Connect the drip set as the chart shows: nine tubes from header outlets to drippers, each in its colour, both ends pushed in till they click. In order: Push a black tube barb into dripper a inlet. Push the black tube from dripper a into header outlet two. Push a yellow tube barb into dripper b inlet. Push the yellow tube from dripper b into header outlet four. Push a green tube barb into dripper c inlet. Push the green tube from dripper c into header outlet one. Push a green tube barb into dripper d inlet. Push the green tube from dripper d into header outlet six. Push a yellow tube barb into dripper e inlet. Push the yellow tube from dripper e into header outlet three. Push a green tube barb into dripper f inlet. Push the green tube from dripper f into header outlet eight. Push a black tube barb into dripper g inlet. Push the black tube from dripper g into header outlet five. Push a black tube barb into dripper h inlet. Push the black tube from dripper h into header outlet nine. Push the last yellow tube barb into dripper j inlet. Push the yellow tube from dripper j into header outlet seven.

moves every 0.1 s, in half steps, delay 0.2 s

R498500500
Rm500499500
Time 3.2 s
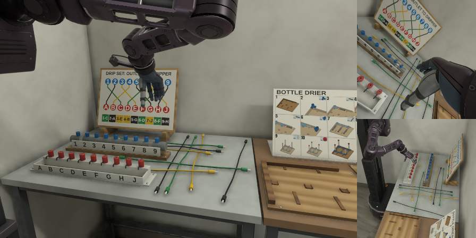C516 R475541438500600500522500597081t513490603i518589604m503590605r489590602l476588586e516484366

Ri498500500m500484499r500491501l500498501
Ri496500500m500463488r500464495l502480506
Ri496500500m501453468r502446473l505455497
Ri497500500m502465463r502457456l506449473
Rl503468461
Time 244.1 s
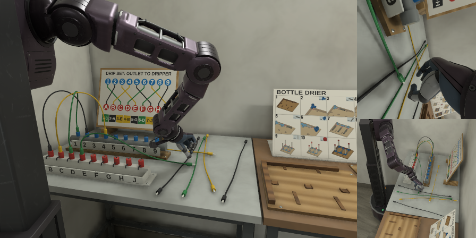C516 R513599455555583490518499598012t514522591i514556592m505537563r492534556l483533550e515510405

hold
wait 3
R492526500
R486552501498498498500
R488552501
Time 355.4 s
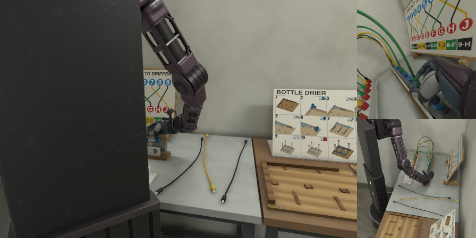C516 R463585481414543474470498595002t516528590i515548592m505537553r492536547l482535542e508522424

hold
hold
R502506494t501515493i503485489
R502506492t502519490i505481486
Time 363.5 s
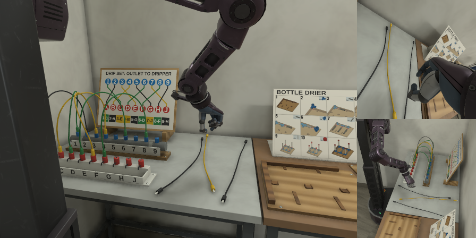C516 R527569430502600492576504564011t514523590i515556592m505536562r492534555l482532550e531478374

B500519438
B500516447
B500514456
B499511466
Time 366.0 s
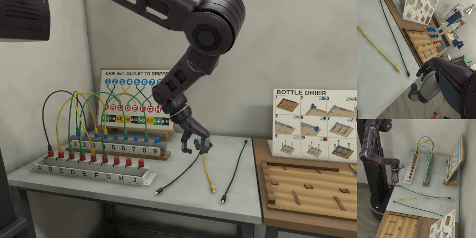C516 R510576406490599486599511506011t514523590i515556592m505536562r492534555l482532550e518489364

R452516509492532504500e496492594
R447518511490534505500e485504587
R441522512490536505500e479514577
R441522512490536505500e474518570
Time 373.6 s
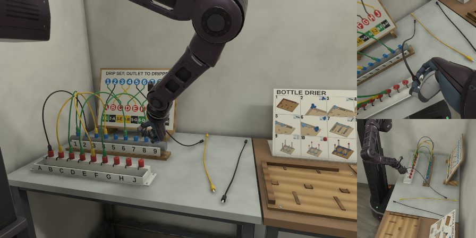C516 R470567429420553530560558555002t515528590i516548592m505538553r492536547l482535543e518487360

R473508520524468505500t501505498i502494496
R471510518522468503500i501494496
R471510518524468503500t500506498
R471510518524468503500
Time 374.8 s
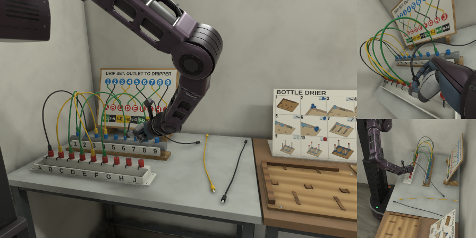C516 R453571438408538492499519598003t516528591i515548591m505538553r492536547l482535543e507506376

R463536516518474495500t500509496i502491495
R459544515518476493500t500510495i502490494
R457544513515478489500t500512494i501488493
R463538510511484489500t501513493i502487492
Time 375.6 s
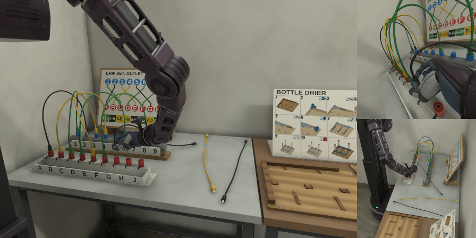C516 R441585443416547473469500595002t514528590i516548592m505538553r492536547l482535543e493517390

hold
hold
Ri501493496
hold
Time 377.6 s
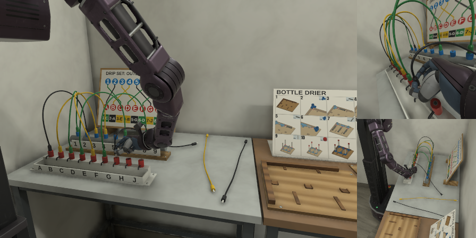C516 R441589443417550476470495595003t515528591i515548592m505538553r492536547l482535543e489519390

R498512498
R500512498t500508497i501492496
R500510496t500509496i502491495
Rt500510495i502490494
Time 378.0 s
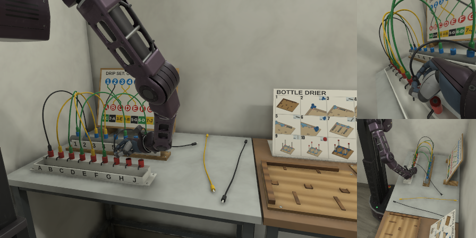C516 R441591443417550476470495595003t516528590i515548591m505538553r492536547l482535543e487520391

Rt500511495i502489494
Rt500513494i502488493
Ri502487492
hold
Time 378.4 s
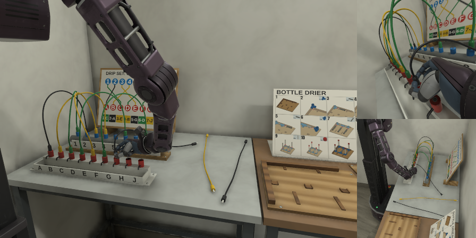C516 R441591443417550476470495595002t516528590i516548591m505538553r492536547l482535543e486521391

hold
hold
hold
R502506496t500518490i503482488
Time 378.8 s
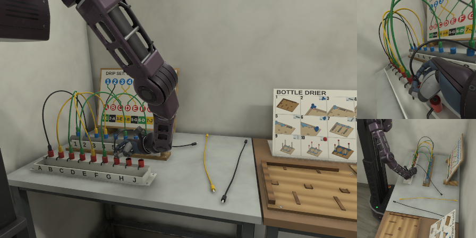C516 R441591443417550476470495595002t516528590i516548591m505538553r492536547l482535543e486521391

R504508494t501520488i504481486
R504510494
R502512494500500498500i504480485
R504514494
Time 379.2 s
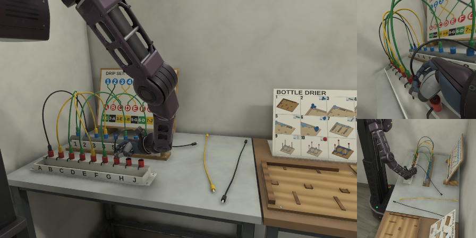C516 R441591442416550476470495595002t516529590i515549592m505538553r492536547l482535543e486521391

R504516494
R504518494
R504518496
R502514498
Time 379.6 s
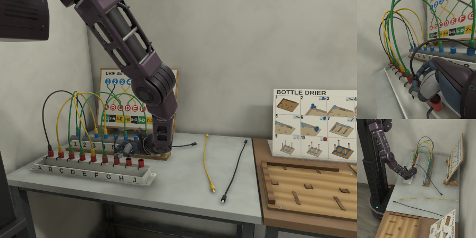C516 R441593442417550477470494595001t516530589i516549592m505538553r492536547l482535543e484522392

R500512498
hold
hold
hold
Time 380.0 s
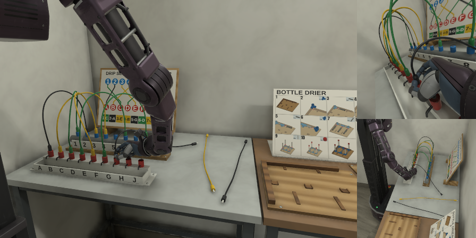C516 R441593442416550476470494595001t517530589i516548591m505538553r492536547l482535543e483522393

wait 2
R498506498
R496500498
R496498498
hold
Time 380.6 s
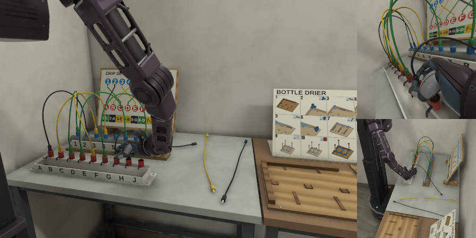C516 R441593442417550476470495595001t516530589i516548591m505538553r492536547l482535543e485522392

hold
Rt501514492i502486491
Rt501505498i501495498
Rt500499500i500501500
Rt500497500i499503500
Rt500495501i499504500
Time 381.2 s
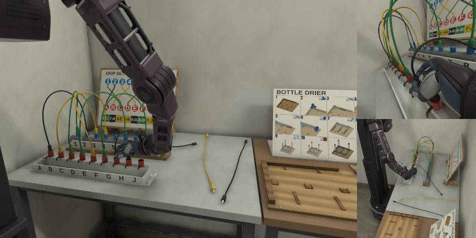C516 R441593442417550476470495595002t516529589i516549592m505538553r492536547l482535543e485521392

Rt499493502i499507500m500499504r500499504l500499503
Rt499495501i499506500m500500505r500499503
Rt499498500i499503500m500500506r500498506l501498505
Rm500500505r500500503l500500503
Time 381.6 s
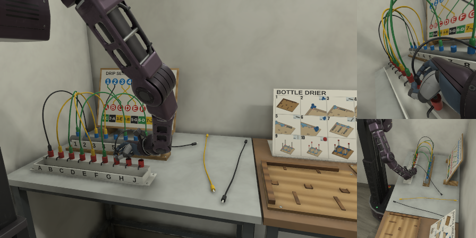C516 R441593442417550476470495595011t515523591i515555592m505537555r492535549l482534544e485521392

Rm500499504r500500503
Rr500500502l500500501
Rm500500502r500499502l501499502
Rr500500502
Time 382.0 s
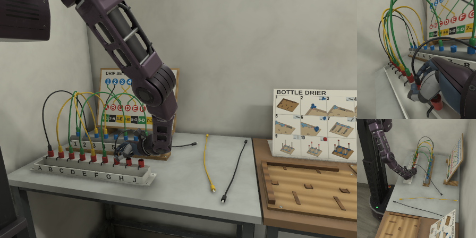C516 R441593442417550476470495595012t515522590i514557592m505536562r492534554l482533549e485521392

R502498500r500500501
R518486499
R536472496
R549464483500500498500
R554462469500500496500
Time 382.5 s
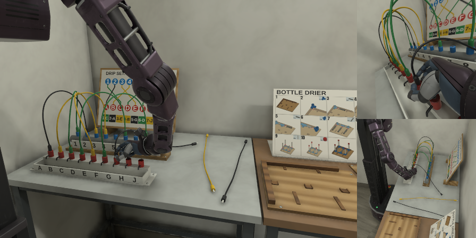C516 R443591442417550476470495595012t515522590i514557592m505537562r492534555l482533550e489519390

R558464464499502490500
R562468468501504482500
R569472476502508472500
R571476484502508466500
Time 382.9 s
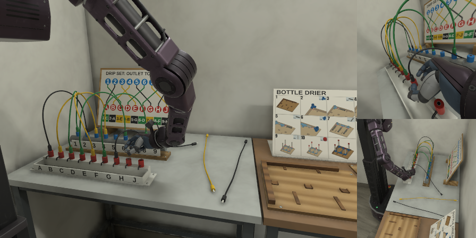C516 R456584436420555477470497595012t515522590i514557592m505537562r492534555l482533550e502511381

R571478488502508462500
R571478490502508460500
R571478488502508462500
R571480488502510462500
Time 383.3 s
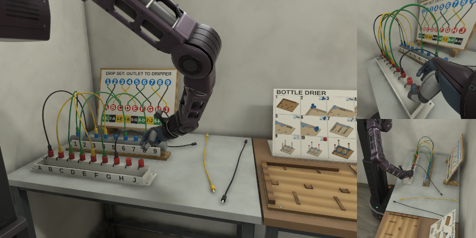C516 R473579433438576483477503597012t515522590i514557592m505537562r492534555l482533550e513498373

R571480488502510462500
R571480490500508460500
R568482490500508462500
R562484492500508464500
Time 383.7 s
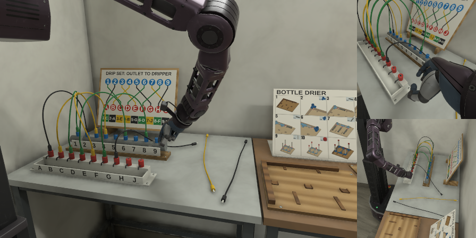C516 R487576430457589487484507598012t515522590i514557592m505537562r492534555l482533550e519485370

R552486493500506470500
R542486493501504476500
R540488494501504478500e506454528
R544488493501506476500e504472504
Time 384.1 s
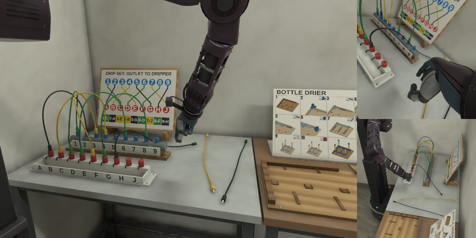C516 R501573429478597489491509599012t515522590i514557592m505537562r492534555l482533550e523472377

R549488489500506472500e505484482
R555486487500506468500e504484474
R563486486500508464500e503490478
R567484488500508460500e502490474
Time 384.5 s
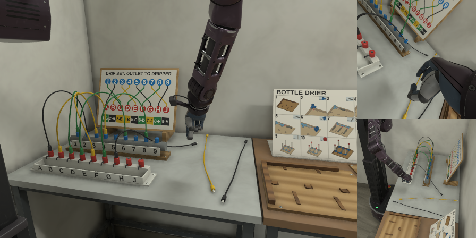C516 R513570427499600491498509600012t515522590i514557592m505537562r492534555l482533550e524467375

R570484490500508460500e502498470
R570484490502508460500e500506468
R570484490502510460500e498512470
R571482490502510460500e498512474
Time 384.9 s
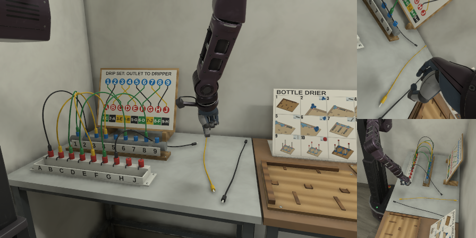C516 R527567425522597491505509599012t515522590i514557592m505537562r492534555l482533550e524466370

R570484490502508460500e497518476
R571484490502508460500e497518482
R571484490502508460500e495522488
R570486492502508460500
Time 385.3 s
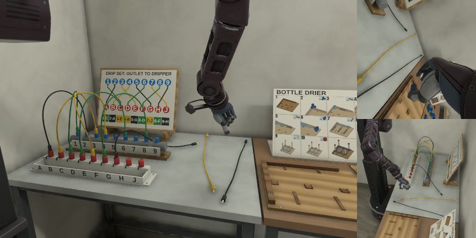C516 R545563422551585489515504599012t515522590i514557592m505537562r492534555l482533550e523469365

R546490491500506472500
R516494499
R500498502
hold
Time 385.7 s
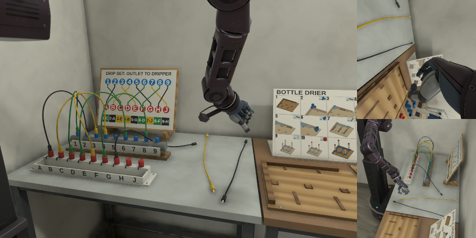C516 R555561421566574487519500598012t515522590i514557592m505537562r492534555l482533550e523472365

hold
B501499505
B502495516
B503491529
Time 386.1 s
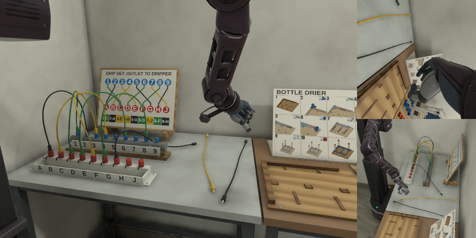C516 R555561422566574488518500598012t515522590i514557592m505537562r492534555l482533550e523472365

B504488542
B506485554
B507482564
B508479571
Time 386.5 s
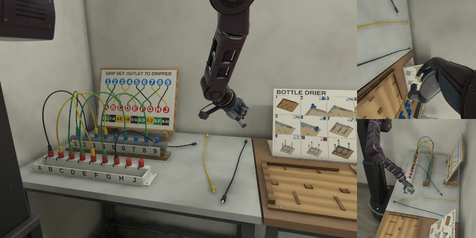C516 R552561442567574496505500600012t515522590i514557592m505537562r492534555l482533550e527472379

B509478576
B510478578
B510478578
B509478577
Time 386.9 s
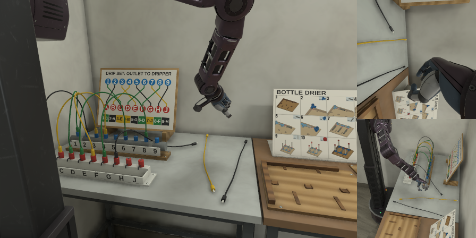C516 R542561474566574511483500599012t515522590i514557592m505537562r492534555l482533550e531472406

B508480572
B507482565
B506484555
B505487544
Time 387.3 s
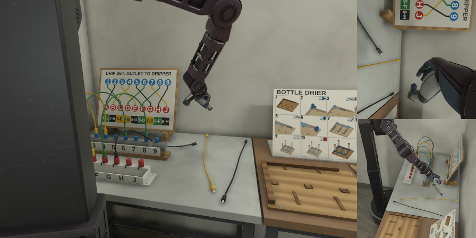C516 R529561497563574523466500594012t515522590i514557592m505537562r492534555l482533550e530472433

B504491531
B502495518
hold
hold
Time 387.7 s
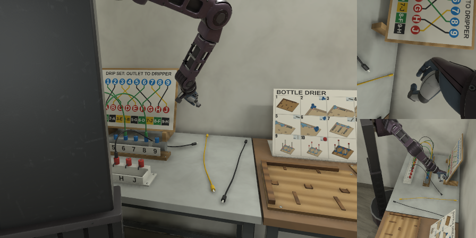C516 R519561510560574529456501590012t515522590i514557592m505537562r492534555l482533550e527472445

hold
R500498498
hold
hold
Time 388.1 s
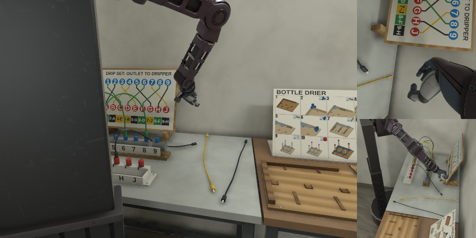C516 R519561509560574529456500590012t515522590i514557592m505537562r492534555l482533550e527472445

hold
hold
R498502498
R498512498e500514500
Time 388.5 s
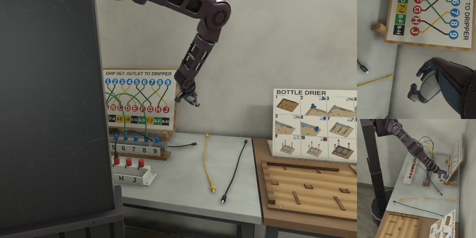C516 R519561509560574529456500590012t515522590i514557592m505537562r492534555l482533550e527472445

R498526500e500528500
R498540500e500542500
R498552500e496550502
R498550498e496548504
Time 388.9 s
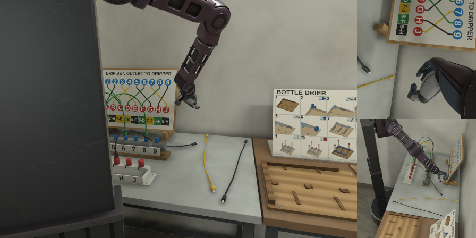C516 R519568509560574529456500590012t515522590i514557592m505537562r492534555l482533550e527477445

R498544498e498544502
R498540500e500542500
R500538498e502542498
R498540498e502542498
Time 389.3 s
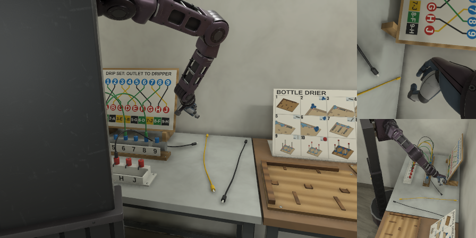C516 R519577509560574529456500590012t515522590i514557592m505537562r492534555l482533550e526487446

R498544498e500546500
R498542500e500544500
R500530500e506538496
R498514498e507522492
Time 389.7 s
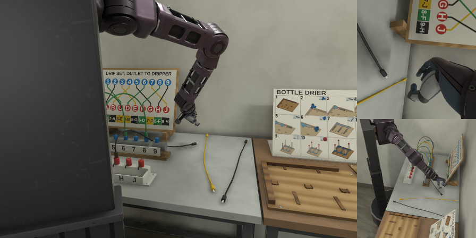C516 R519586509560574529456500590012t515522590i514557592m505537562r492534555l482533550e526496446

R498504498e502508498
R498500498
hold
hold
